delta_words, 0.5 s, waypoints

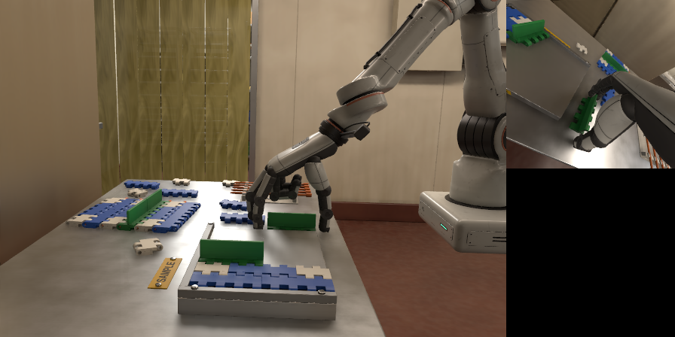R 85 294 936, 0 100 0, -100 0 5, 114, tips 21 -2 176, 34 134 178, 9 134 178, -14 57 94, -30 56 85. Base. Camera 315, 0 19 98, 100 -2 0

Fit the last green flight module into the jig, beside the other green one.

R right 1 down 3 near 1 tipaway 1 cw 1 close 13t500510500i500493500m500492500r500500500l500500500 B500500500
